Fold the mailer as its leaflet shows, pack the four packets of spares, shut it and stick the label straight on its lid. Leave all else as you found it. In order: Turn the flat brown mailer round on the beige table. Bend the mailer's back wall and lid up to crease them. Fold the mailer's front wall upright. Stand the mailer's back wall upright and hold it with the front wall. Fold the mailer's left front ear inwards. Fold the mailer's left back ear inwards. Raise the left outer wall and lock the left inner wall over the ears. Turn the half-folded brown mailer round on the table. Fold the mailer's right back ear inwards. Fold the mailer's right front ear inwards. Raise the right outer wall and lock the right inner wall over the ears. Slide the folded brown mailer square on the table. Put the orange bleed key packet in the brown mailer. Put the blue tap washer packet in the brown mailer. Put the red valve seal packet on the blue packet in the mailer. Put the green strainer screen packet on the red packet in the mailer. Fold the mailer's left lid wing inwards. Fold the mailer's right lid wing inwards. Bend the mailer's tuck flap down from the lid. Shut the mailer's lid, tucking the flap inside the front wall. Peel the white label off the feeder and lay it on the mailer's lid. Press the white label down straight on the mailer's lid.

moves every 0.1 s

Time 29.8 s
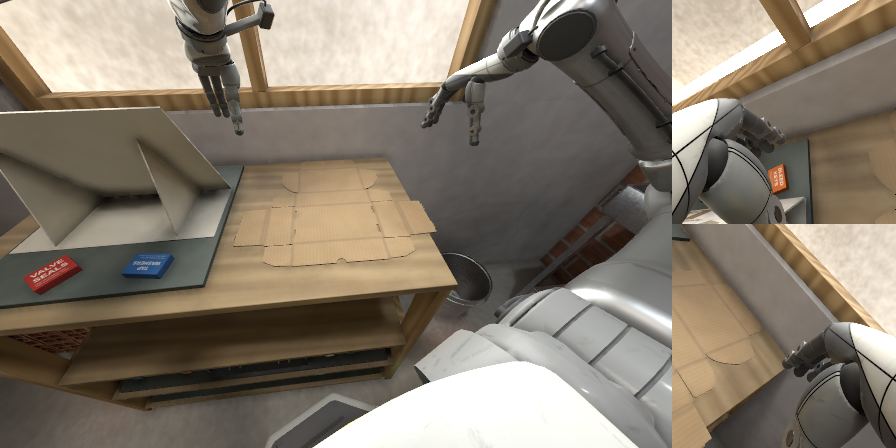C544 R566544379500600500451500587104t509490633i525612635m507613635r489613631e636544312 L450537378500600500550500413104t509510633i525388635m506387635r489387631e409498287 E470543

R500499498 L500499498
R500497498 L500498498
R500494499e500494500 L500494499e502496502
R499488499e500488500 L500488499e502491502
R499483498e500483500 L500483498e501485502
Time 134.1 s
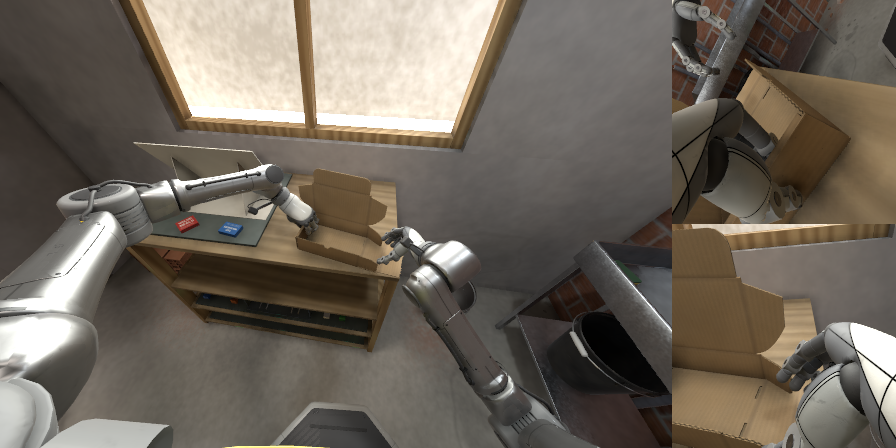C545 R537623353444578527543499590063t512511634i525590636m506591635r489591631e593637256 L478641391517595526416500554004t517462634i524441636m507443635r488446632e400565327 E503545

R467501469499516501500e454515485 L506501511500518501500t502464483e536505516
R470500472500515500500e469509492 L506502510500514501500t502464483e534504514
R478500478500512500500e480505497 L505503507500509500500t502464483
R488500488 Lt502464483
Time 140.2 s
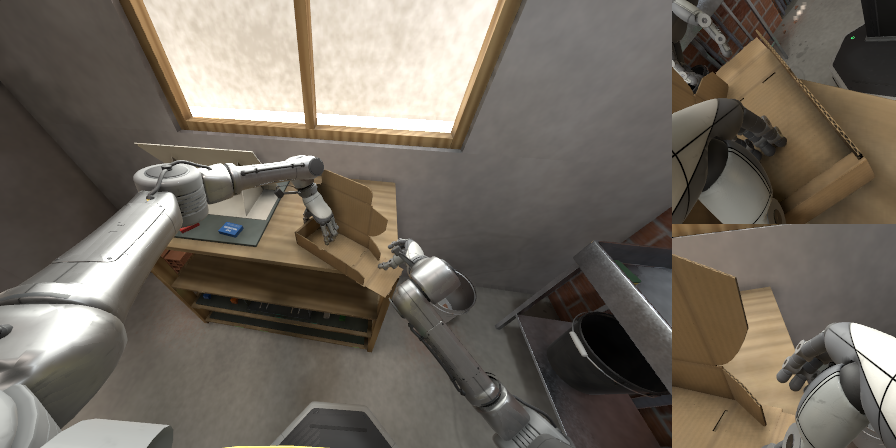C545 R543637359450578538560500580063t512511634i525590636m506591635r489591631e593638250 L486642391487598511423483561099t509507634i525391636m507393635r489391632e426561338 E503545

R471507503e478506507 Lm499493501
R471502490e479506498
R472500487e480506497
R470500492e478505502 Lm499493500
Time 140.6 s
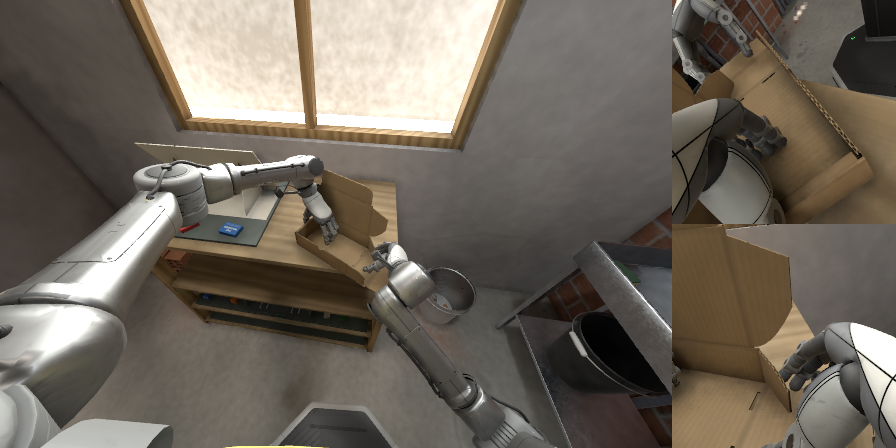C545 R533638357450578538561500580063t512511634i525591636m506591635r489591631e584641251 L486642391487599511423483561099t509507634i525391636m507392636r489391632e427561338 E503545

R470501502501501499500e480502510
R471501510502502499500e490497522 Lm499492500
R475502516504503498500e499493529
R481502519505504497500i501498500e501492530 Lm499492500
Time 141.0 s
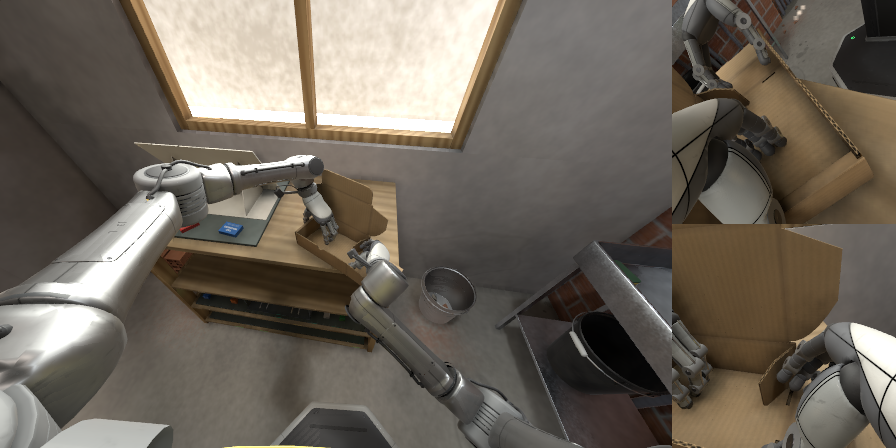C545 R520639362454577543564495577063t512512634i524590636m506591635r489591631e580640258 L486642391487599511423483561099t509507634i525391636m507392635r489391632e427561338 E503545

R486501520505505496500e494493525
R489500519505505496500e483498514
R498500503501501499500e490502499 Lm499492500
R510498484496496503500i500501500
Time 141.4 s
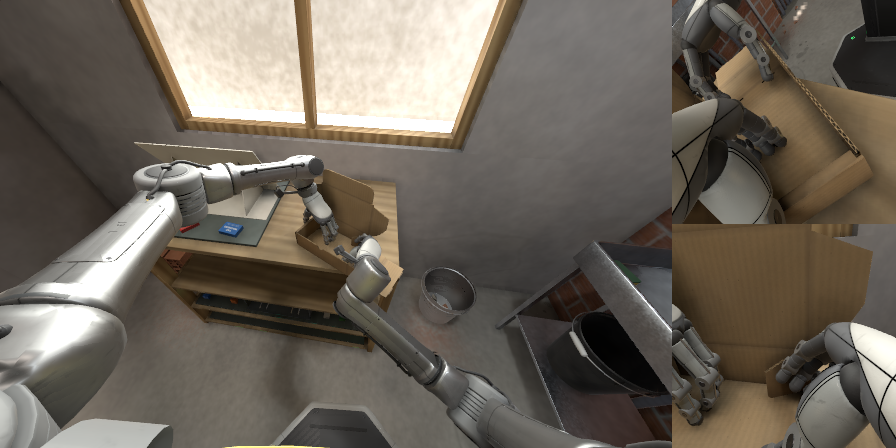C545 R518640365458577548566490574062t512511634i525589636m506590635r489591631e576639264 L486642391487599511423483561100t509507634i525391636m506391635r489391632e427561338 E503545

R523497472494493505500 Lm499492500
R532495469494494505500
R538495470496496503500e537498473
R539496471498498502500e538496471
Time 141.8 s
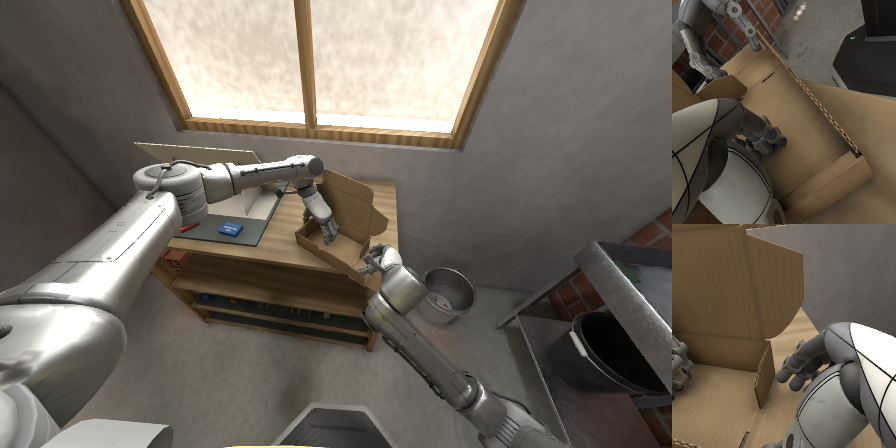C545 R530638353450578539561499579062t512512634i525590636m506591635r489591631e587640253 L486642391487598511423483561100t509507634i525391636m506391635r489391632e427561338 E503545

R525499468e526498469
R504502465
R483503476 Lm499491500
R470503493
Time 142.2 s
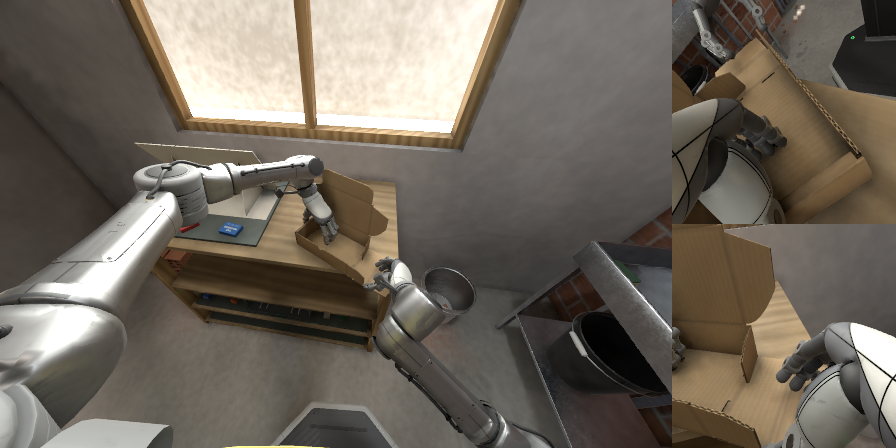C545 R530638342450577539561500579063t512511634i525590636m506591635r489591631e592640242 L486642391487598512423482561099t509507634i525391636m506392635r489391632e427561338 E503545

R475502512
R489501523e492499525 Lm500490500
R500500528
R504500529
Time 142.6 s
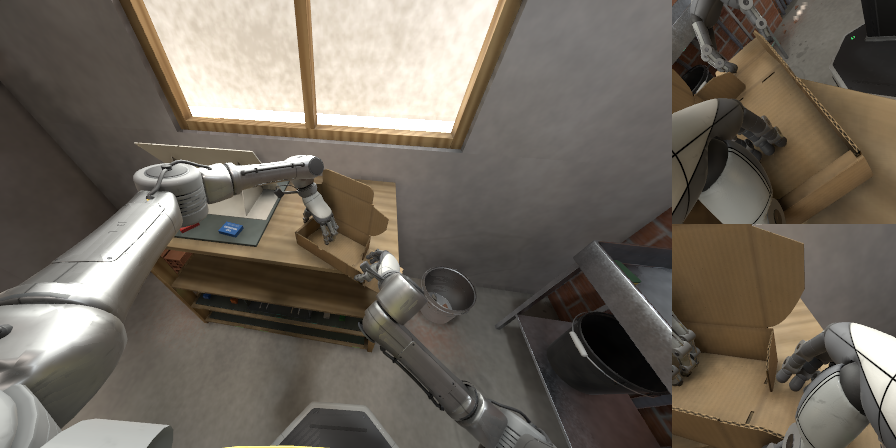C545 R526639351450578538561500579064t512510634i525590636m506591635r489591631e586640250 L486642391487598511423483561100t509507634i525391636m507391635r489391632e427561338 E503545

R498499528
R489499527
R481499524500500500500e486496526
R476500520t500502500
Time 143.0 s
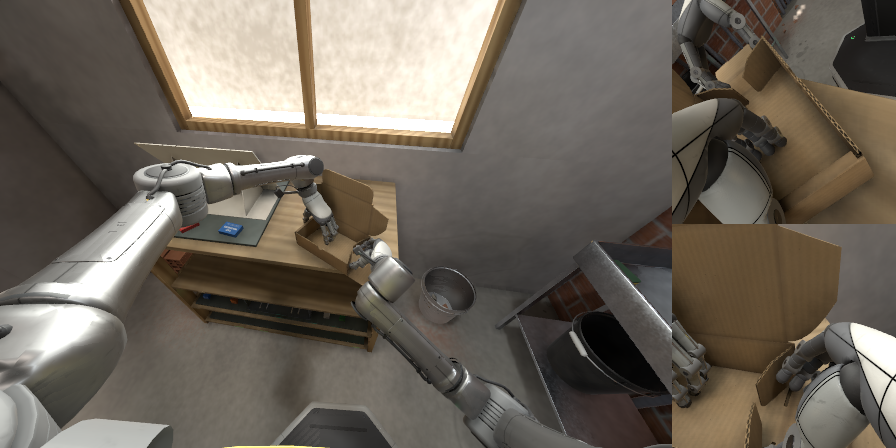C545 R521639362450578538560500580064t512510634i525590635m506591635r489591631e583639260 L486642391487598512423483561099t509507634i525391636m507391635r489391632e427561338 E503545

R474500514i500501500
R476499508t500501499
R493498498
R515498488e513501491 Lm499490500
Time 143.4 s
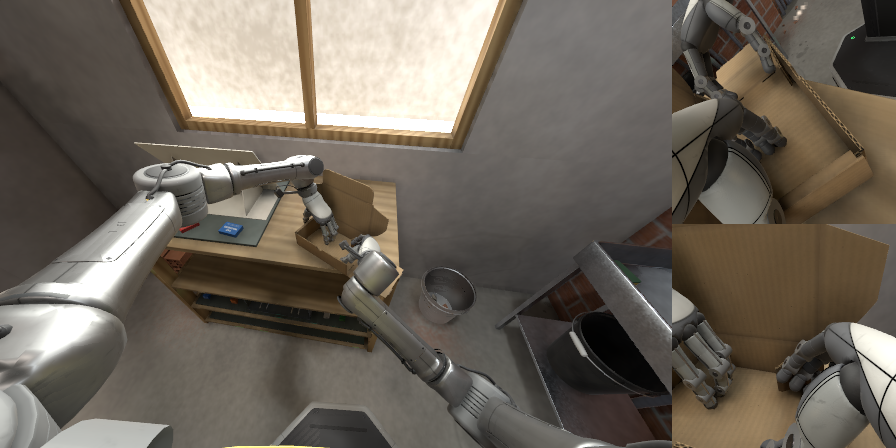C545 R516639364450578538560500580059t513515633i525590636m506591635r489591631e577639264 L486642391487599511423483561100t509507634i525391636m507391635r489391632e427561337 E503545

R531498480501499499500t499496500e528501481 Lm499490500
R536498477502497497500t499496500e534500477
R533499477504495494500e537497476
R527500476506492491500t500499500
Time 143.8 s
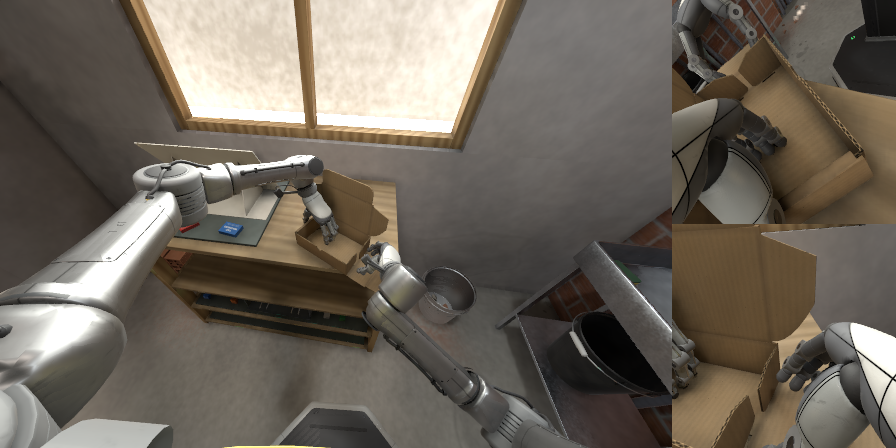C545 R527638356452579539557495582064t512511633i525591635m506591635r489591631e589639255 L486642391487598511423483561100t509507634i525391636m507391635r489391632e426561338 E503545

R521500476507489489500
R518501476508488488500
R517501477508488487500
R516501477508488487500
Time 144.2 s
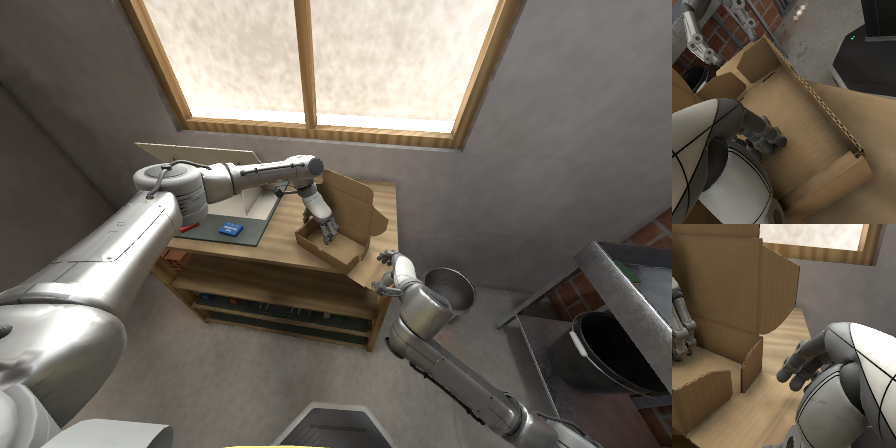C545 R537639345461582541539475589064t512511633i525591635m506591635r489591631e604635245 L486642391487598511423483561100t509507634i525391636m507391635r489391632e427561338 E503545

R515501478508488488500e536483480
R515501479508488488500e535481480
R515502479509488489500e533480478
R514503481510488490500
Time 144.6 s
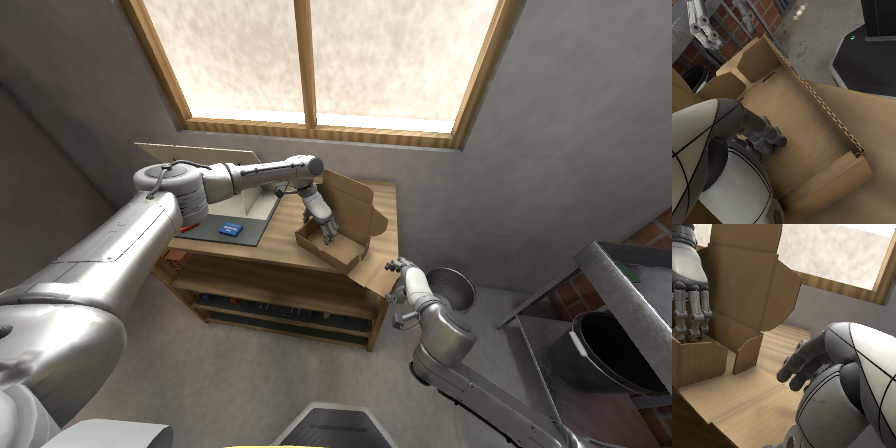C545 R543639337468583545518458589064t512511633i525591635m506591635r489591631e618627236 L486642391487598511423483561100t509507634i525391636m507391635r489391632e427561338 E503545

R514505482511488492500
R514507483511488493500
R514508484512487494500
R513509486514487495500
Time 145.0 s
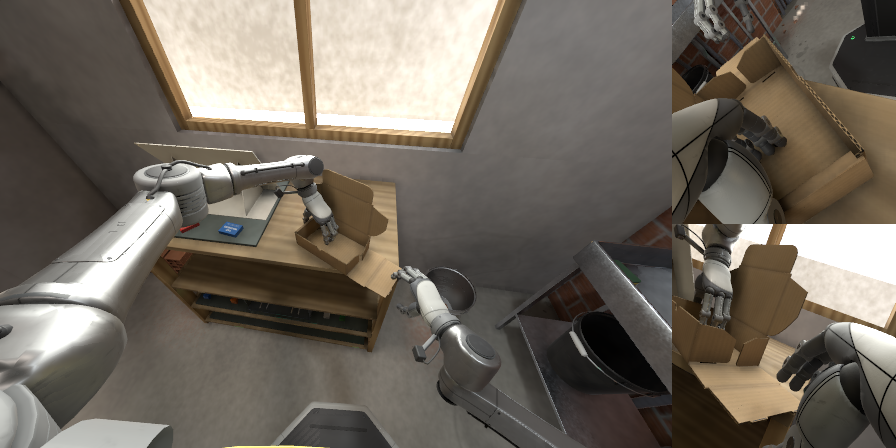C545 R548641330467578553497443582064t512511633i525591635m506591635r489591631e627620223 L486642391487598511423483561100t509507634i525391636m507391635r489391632e426561338 E503545

R513509487515487496500
R512510487514486496500
R512511488513486496500 Lm498489500
R514513487512487496500
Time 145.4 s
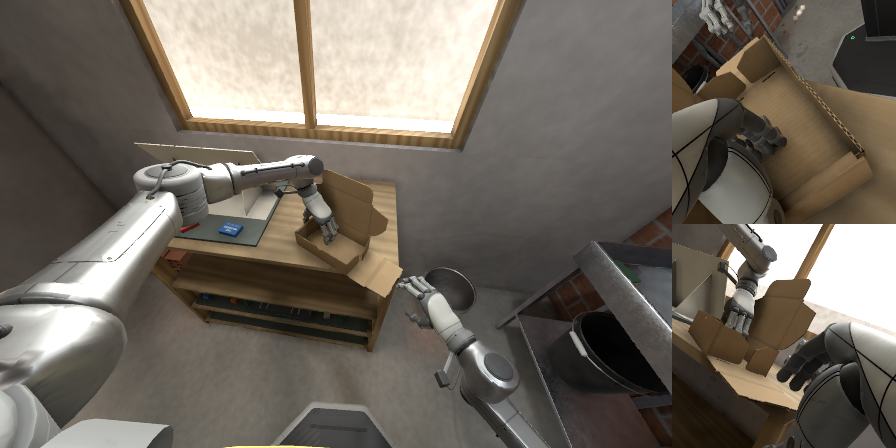C545 R553645326461569561478429567064t512511633i525591635m506591635r489591631e613625202 L486642391487598511423483561100t509507634i525391636m507391635r489391632e426561338 E503545

R511510490509492497500e438522473
Re471509491
Lm499489499
hold
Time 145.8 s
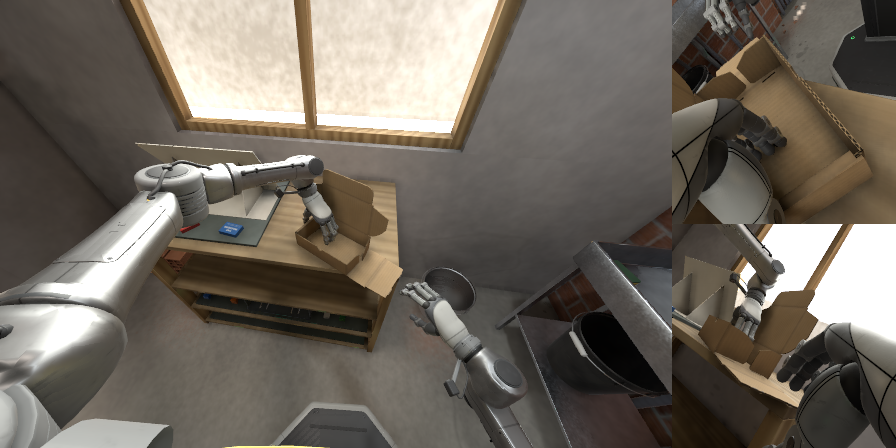C545 R555647324460567563473426561064t512511633i525591635m506591635r489591631e597631194 L486642391487598511423483561100t509507634i525391636m506391636r489391632e427561338 E503545

hold
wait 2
R500499500
hold
hold
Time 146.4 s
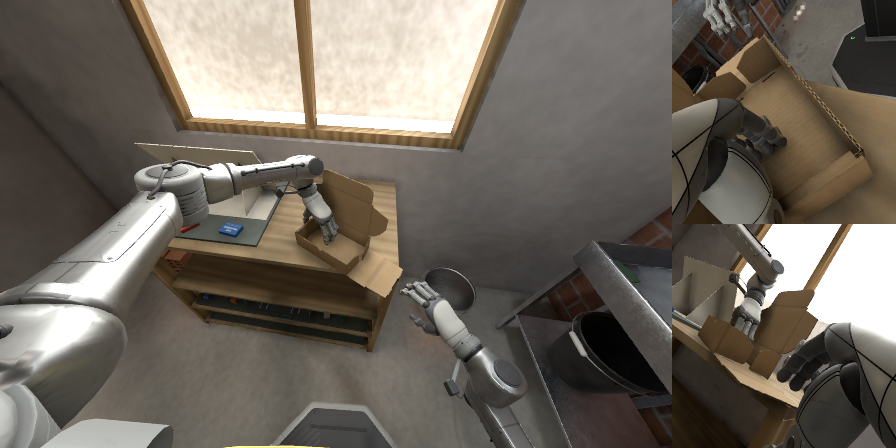C545 R555647324459567563473426561064t512511633i525591635m506591635r489591631e597631195 L486642391487598511423483561100t509507634i525391636m506391635r489391632e427561338 E503545

R499513503506495502500 Lm499489499
R499527506512491503500
R498533507515490504500
R497531508514490504500
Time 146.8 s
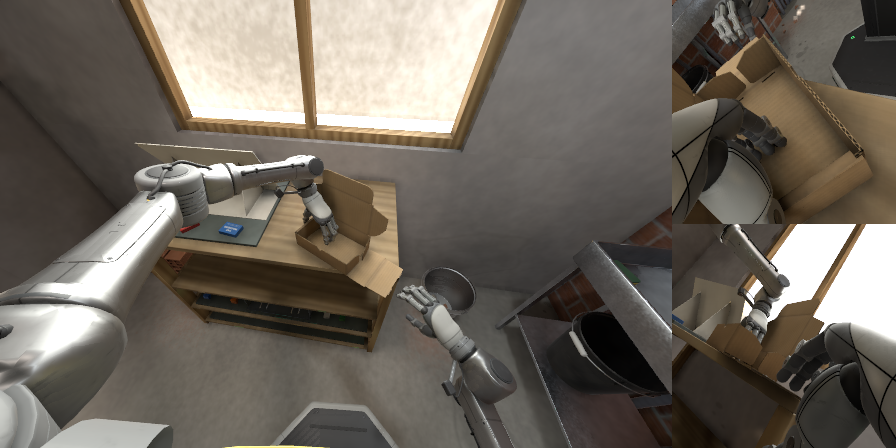C545 R555654326452558566471419550064t512511633i525591635m506591635r489591631e583637199 L486642391487598512423483561100t509507634i525391636m506391635r489391632e427561338 E503545

R492523511511492504500
R487513514507494503500e501508527
R484504514501495502500e510504521
R485499512496494502500
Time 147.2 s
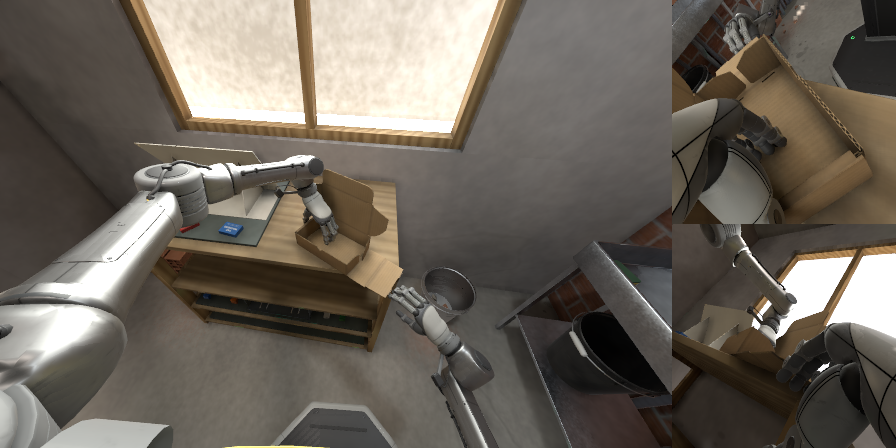C545 R550661331441545567471411535064t512511633i525591635m506591635r489591631e581640210 L486642391487598511423483561100t509507634i525391636m507391635r489391632e427561338 E503545

R490495509492492504500
R494491506491491504500i500501500
R495482506493494500500
R494473507496498496500m500503501
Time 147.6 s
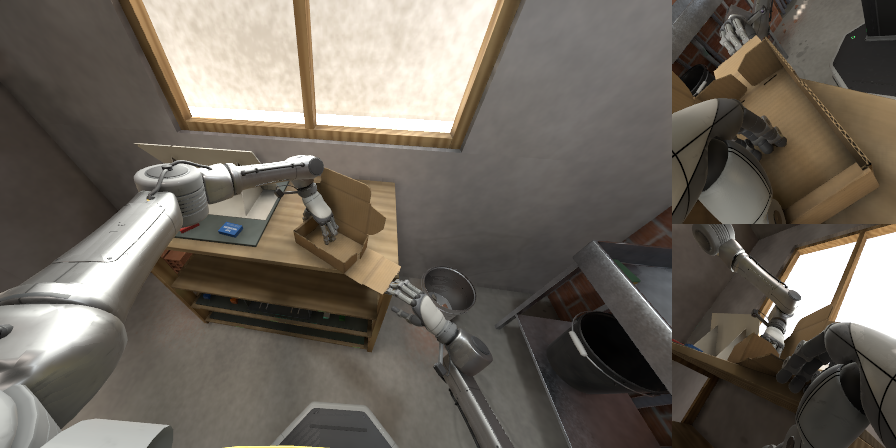C545 R547659333433548557472413540062t512511633i525590636m507588635r489591631e589639215 L486642391487598512423482561102t509508633i525391636m506388635r489391632e426561338 E503545

R494467507498501493500 Lm500493500
R494464508500502491500 Lt500493502i500502501m501497500r500503500
R493464511501503490500m500504501 Lt500487502i500505501m501502500
R490466513502504490500 Lt500482503i499508502m501505501
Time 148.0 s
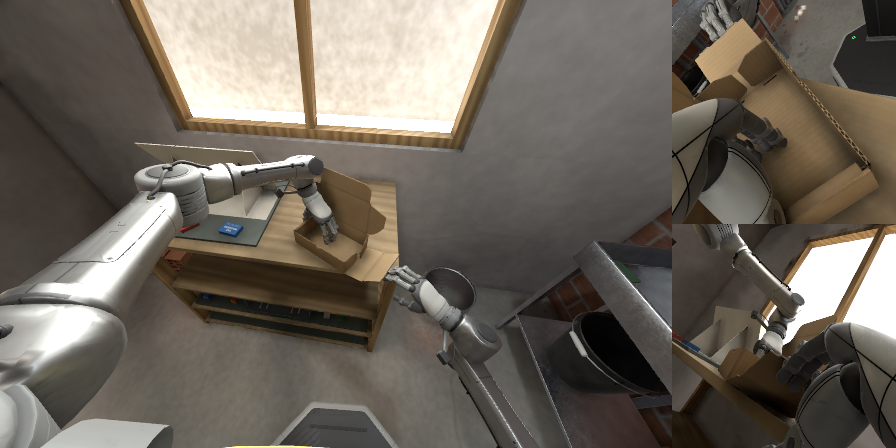C545 R545644337440556558463417542063t512511633i525591636m507590635r489591631e599636216 L486642391487599511423483561102t509507634i525393636m505385634r489393631e427561338 E503545

R487469516503505490500e523493521 Lt500477503i499510502m501507502
R485471519503505490500m499502500e527491530 Lt500481502i499507501m501507502
R483472521503505490500 Lt500485501
R484475519503505490500 Lt499490501i500500499m500504501
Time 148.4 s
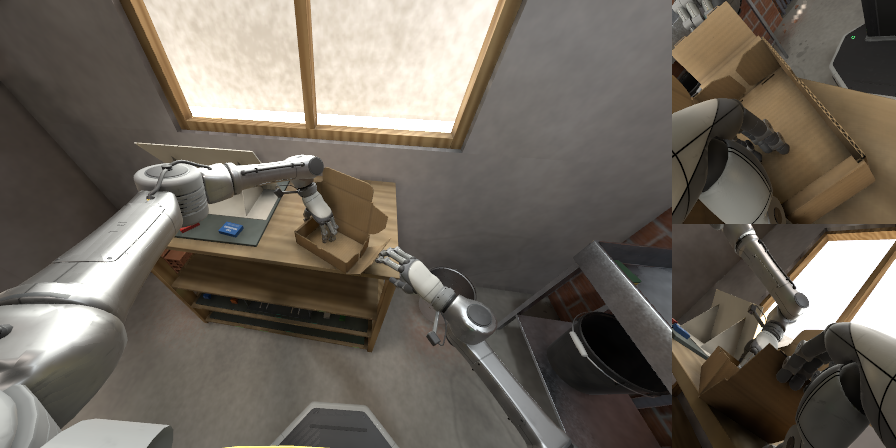C545 R540632345453561564454422542065t512511633i525591636m506592636r489591631e612631228 L486642391487598511423483561085t511496635i524401638m506388634r489393631e427561338 E503545

R490484512502503494500 Lt499497501i500497500m500502501
R497493504m500499500 Lt498502500i501495499m500500501
Lt498503499i501494499m500499500
Lt499503499m500498500
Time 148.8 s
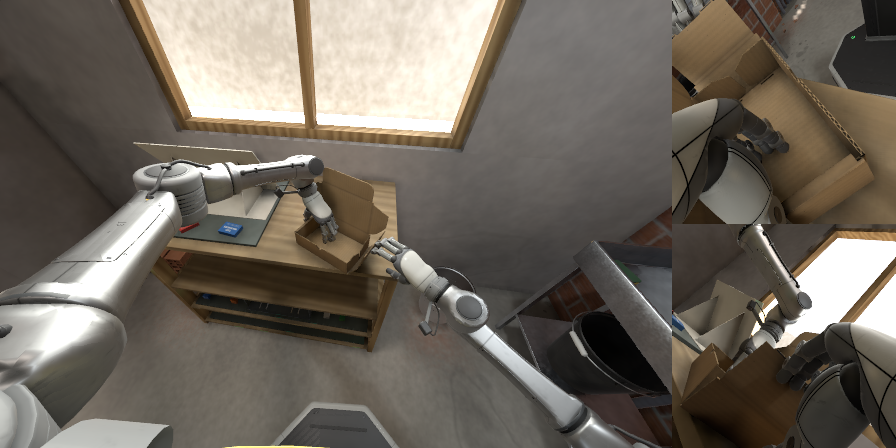C545 R538628348459562566451423542064t512511633i525590636m506592636r489591631e623624237 L486642391487598512423482561089t510499635i525398637m506389634r489393631e426561338 E503545

R498499501 Lt499504499i500495499
R491497509500500498500 Lt499501500i500498499m500500501r500503500
R483496518501500496500i500502500 Lt499502500i500496499r500499500
R481496523501501495500 Lt500500499i500498499r500502500
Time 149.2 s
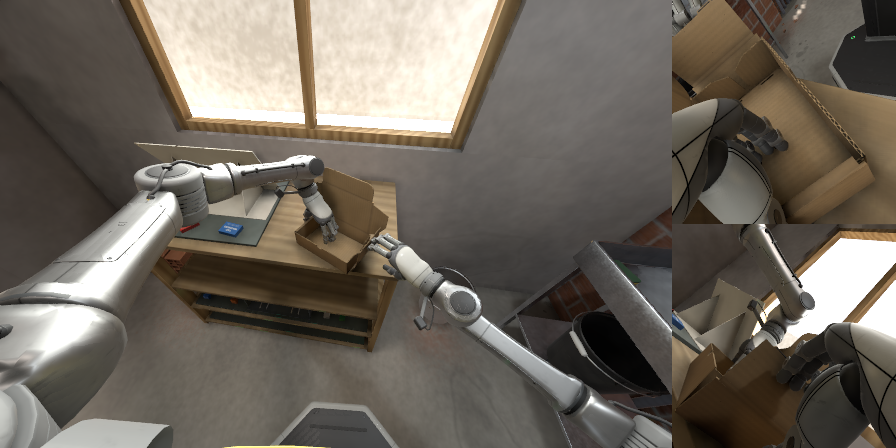C545 R534628352460563567449424541064t512511633i525590635m506591636r489591631e629617249 L486642391486598511423482561093t510503634i525396636m506390634r489395631e426561338 E503545

R481496523500501495500 Lt500499500i500498499
R482497522499500495500 Lt500499500
R482499520498498496500 Lt499503500i500496500m500500501r500495500
R483503517496496498500 Lt500499500i500501500r500502500
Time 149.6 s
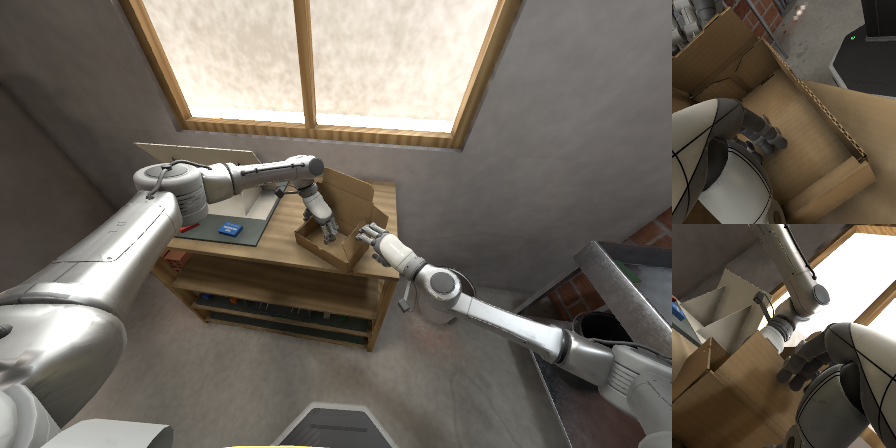C545 R527627361464566566445428541064t512511633i525589635m506591636r489591631e631606270 L486642391487598511423483561096t510503634i525393636m506391634r489395632e426561338 E503545

R485506515493493500500
R487509511491491502500i501503500
R488509509489490504500
R489510506488489504500
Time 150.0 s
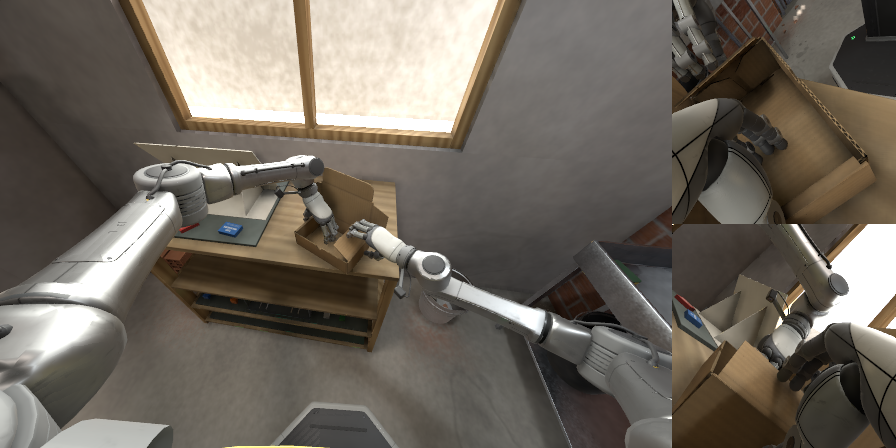C545 R521630365455572553441431543065t512511633i525592635m506591636r489591631e627606277 L486642391487598511423483561093t510502634i525396636m506391634r489398631e426561338 E503545

R491509505488489504500
R494506502492493503500i500499500m501499500
R497502500497497501500
Rt500502501i499498500
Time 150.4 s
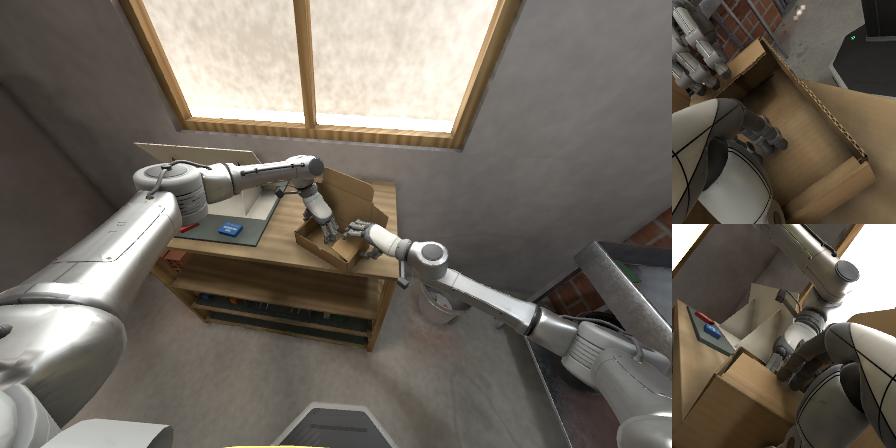C545 R519633366447575539440434544066t512509633i525592635m506591636r489591631e624608279 L486642391487598511423483561093t510502634i525396636m506391634r489398631e426561338 E503545

hold
R498501500499500499500t500503501
R497503499496500494500m500498499
R497505499492500489500
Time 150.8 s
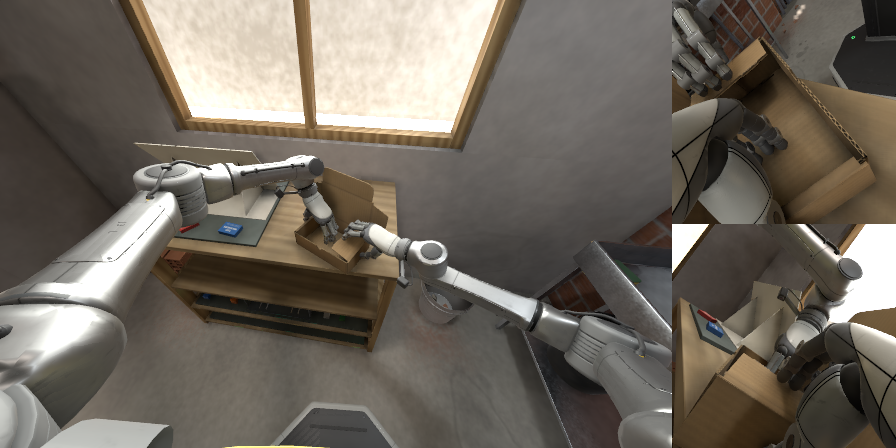C545 R518633366449577538438437546065t512510634i524590635m507591635r489591631e626603283 L486642391487598511423482561093t510502634i525396636m506391634r489398631e426561338 E503545

R499506500490500487500
R501507499490500486500t500503500
R503507499490500486500t500501499
R503506499490500485500t500499499i501500500e479424546 Lr500501500
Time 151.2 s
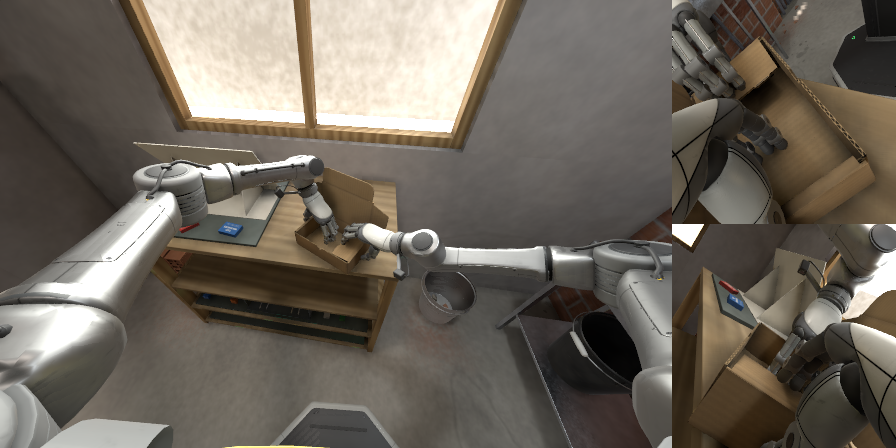C545 R519637365465590526428456553061t512513634i525591635m507591635r489591631e627572303 L486642391487598511423483561093t510502634i525395636m506391634r489398631e426561337 E503545

R503506498489500486500m500498501e473431540
R502506498490500486500
R502507498491500487500
R501507499492500488500
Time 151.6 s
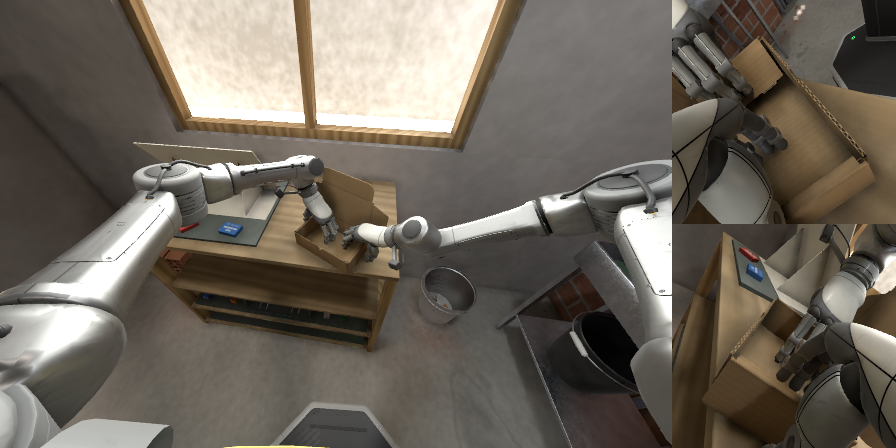C545 R521639364480597515422475558063t512511634i525591635m507590635r489591631e616547317 L486642391487598511423483561093t510502634i525396636m506391634r489398631e426561337 E503545

R500507499492500489500
R499507499493500490500i499499500m499499500
R499507499494500490500
R499506499494500491500
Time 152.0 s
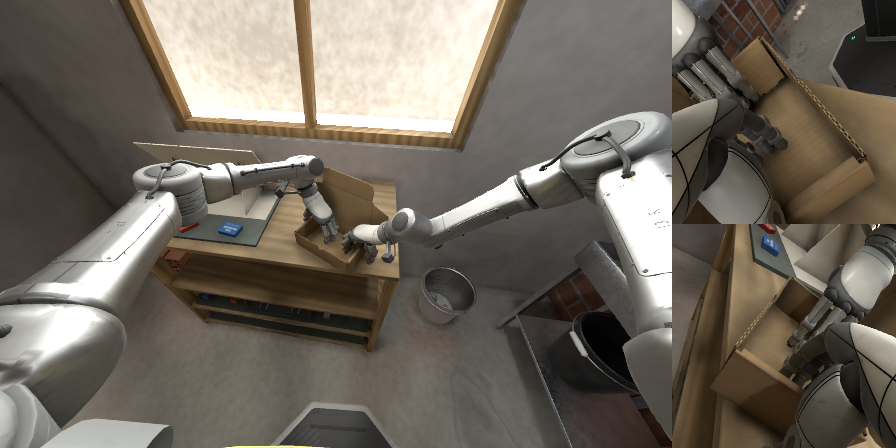C545 R522642364493600505420492559063t512511634i525591635m506590635r489591631e604535324 L486642391487598511423483561093t510502634i525396636m506391634r489398631e426561337 E503545

R499504499
R499501499498500498500m501500500
Lt499504500i500496500r500492500
Lt500502500i500498500r500496500
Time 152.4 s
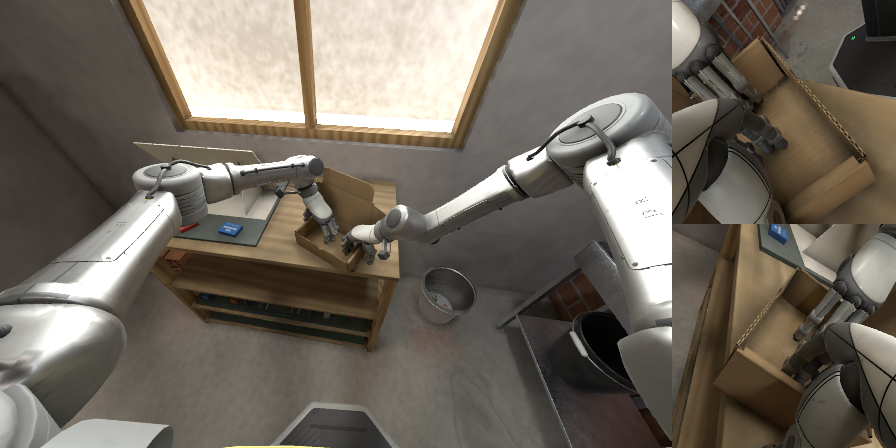C545 R522644363500600500420500560063t512511634i524590635m507590635r489591631e599531326 L486642390487598511423483561095t510503634i525395636m506391634r489396632e426561337 E503545

Rt500502500r500498500 Lt500498500i500502500r500502500
R500500499501500499500t501505500r500495500
R500500499503500498500t501505500r500495500 Li500502500
R499500499503500497500t501505500r500495500
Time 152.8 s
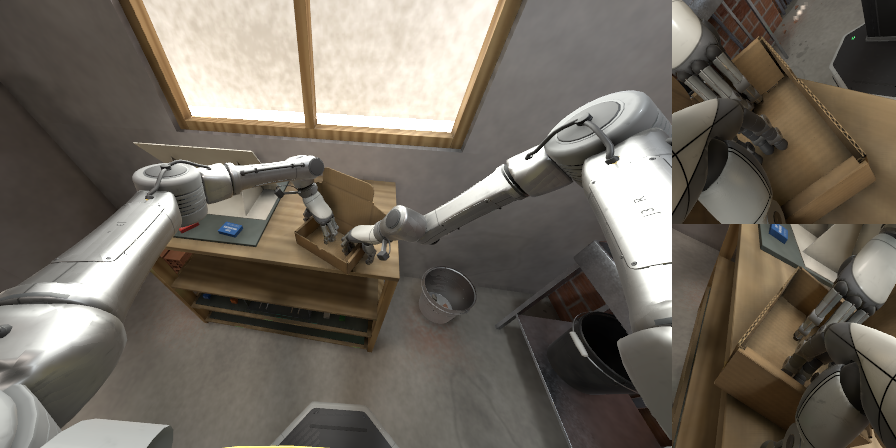C545 R522644363501600501420500560060t513514634i524591635m507590635r489588631e597530326 L486642390487598511423483561093t510502634i525396636m506391634r489398632e426561337 E503545

R499500499503500497500t501504500r500500501
R499500499503500498500r500501500
R500500499503499498500t500503500
R500500499t500503500
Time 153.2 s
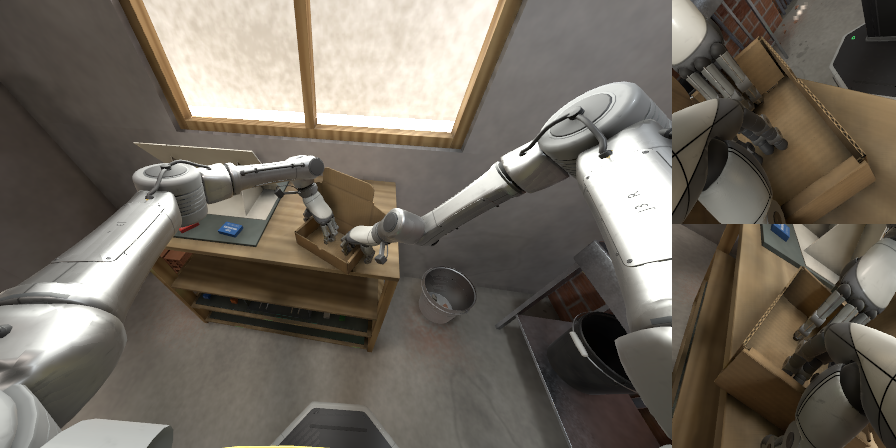C545 R522644364504600506420500560055t513519634i524591635m507590635r489588631e594528327 L486642390487599511423483561092t510502634i525396636m506390634r489398632e426561337 E503545

R500499498501500499500
R500498498t500502500
R501498498t500502500
R501498499i501500500
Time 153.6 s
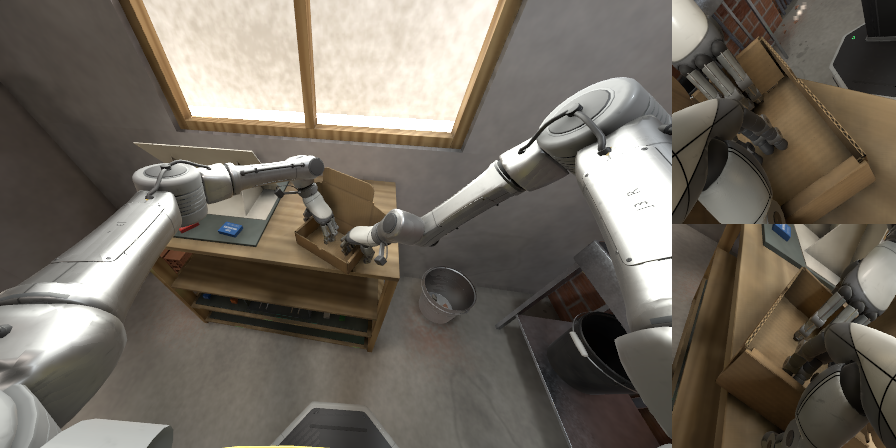C545 R522643363505600507419500559053t514522634i524591635m507591635r489588631e594527327 L486642390487599511423483561092t510502634i525396636m506390634r489398632e426561337 E503545

R501498499t500502500
R501498499
R501498499t500502500
R501498499m499500500
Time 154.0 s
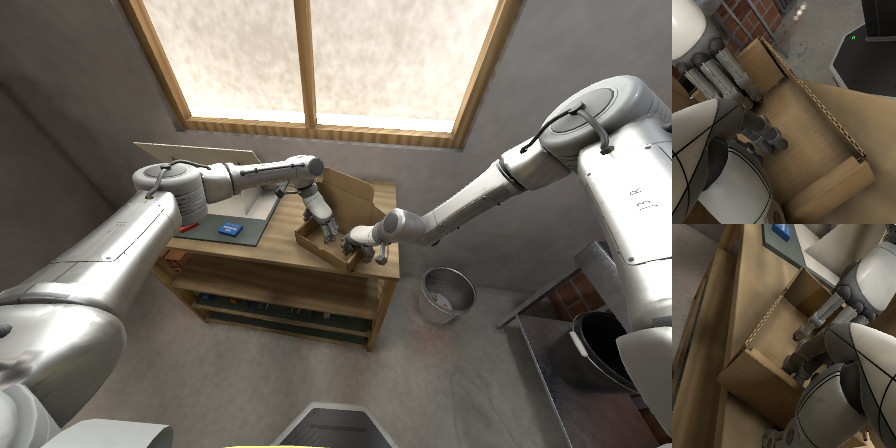C545 R522643363505600507419500559051t514524634i525592635m507591635r489588631e594527327 L486642390487599511423483561092t510502634i525396636m506390634r489398632e426561337 E503545

R501498499
Rt500501500
Ri499499500
Rt500501500
hold
Rt500501500
hold
Rt500502500i500497500m500498500
Rt500504499i500495500r500499500
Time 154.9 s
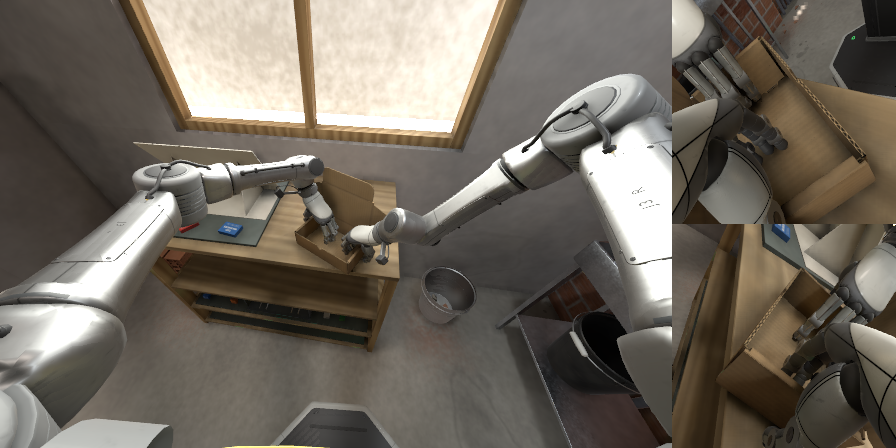C545 R522642363505600507419500559050t515526634i525592635m506592636r489588631e594526327 L486642390487598511423483561092t510502634i525396636m506390634r489398632e426561337 E503545

Rt500504499m500497499
Rt500503499
Rt499502500i500496500r500499500
Rt499501500m500498500
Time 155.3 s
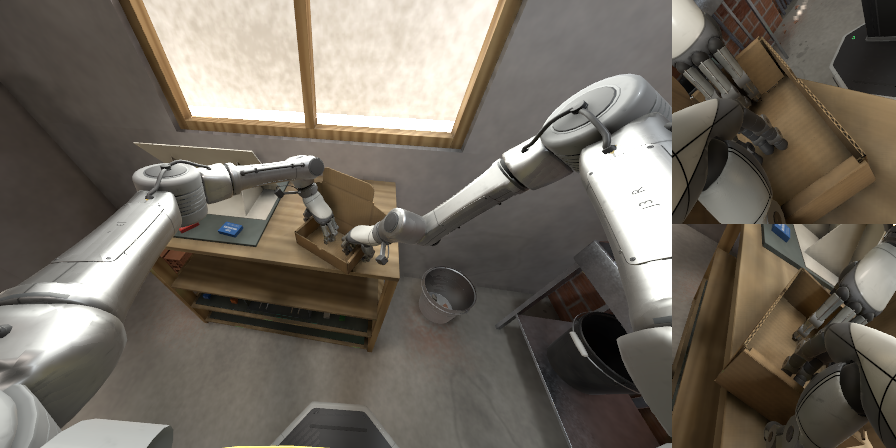C545 R522643363505600507419500559043t515530633i525590635m506590635r489587631e594526327 L486642390487599511423483561092t510502634i525396636m506390634r489398632e426561337 E503545

Rt499501500i500496500
Rt499501500i500496500m500498500r500499500
Rt499501500m500498500
Rt499501500i499496500m500498500
